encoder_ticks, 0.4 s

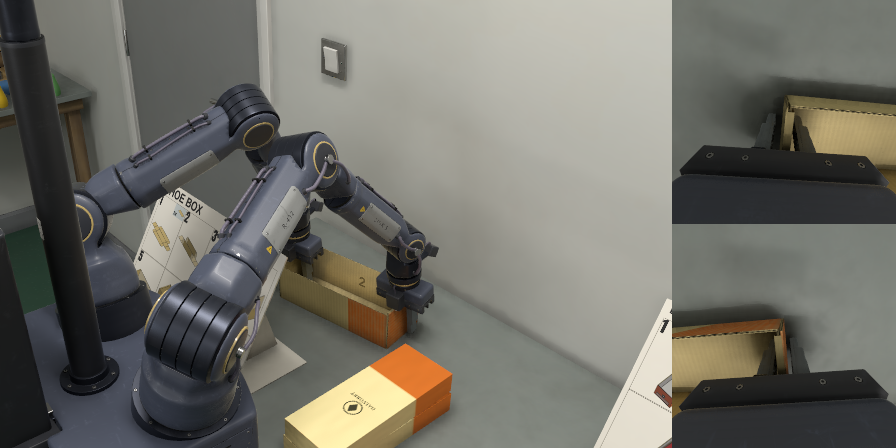R joints -31 79 -41 70 34 37 160, 605 -74 20, 15 3 -99, 21 -98 0, 16. L joints -27 73 -48 90 51 29 155, 546 208 20, 16 4 -99, 21 -98 0, 24. Torso joints 593. Base. Camera -291 -912 947, 56 67 -49, 77 -64 1
1700,2951,1584,2847,2438,2467,3871,16,1740,2873,1498,3073,2632,2375,3814,24,593,0,0,2048

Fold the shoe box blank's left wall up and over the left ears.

1676,2908,1576,2877,2435,2473,3870,43,1711,2830,1477,3105,2622,2384,3813,40,593,0,0,2048
